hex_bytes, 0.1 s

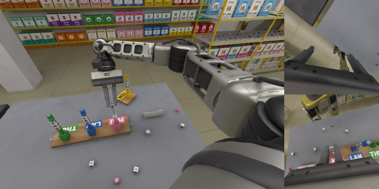R -114 322 326, 14 76 -63, -98 0 -22, 15. L -506 297 -51, 0 100 0, 77 0 63, 110. Base. Camera 499, 0 65 76, 100 0 0

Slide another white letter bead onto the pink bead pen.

7BE7F8853800800800FFF800800800800800800000800800800
